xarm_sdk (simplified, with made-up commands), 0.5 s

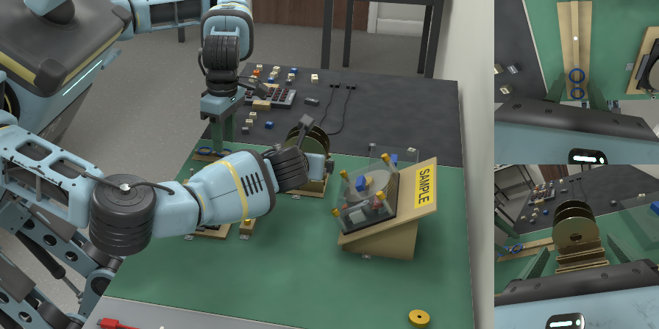R 599 80 60, 0 91 -42, 100 0 0, 110. L 415 153 42, 0 0 -100, -26 -97 0, 41. Base. Camera 774 -1112 765, -20 83 -51, 97 23 0
right.set_servo_cartesian([598.6, 80.2, 60.0, -179.8, -64.9, 89.8])
right.set_gripper_position(849)
left.set_servo_cartesian([415.2, 153.2, 41.8, -179.8, -0.1, -14.9])
left.set_gripper_position(318)
base.move(0.0, 0.0, 0.0)

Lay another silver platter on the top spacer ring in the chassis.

right.set_servo_cartesian([598.2, 102.3, 48.4, -179.5, -65.2, 89.8])
left.set_servo_cartesian([415.9, 152.8, 23.4, -179.8, -0.1, -14.9])
base.move(0.0, -0.1, 0.0)
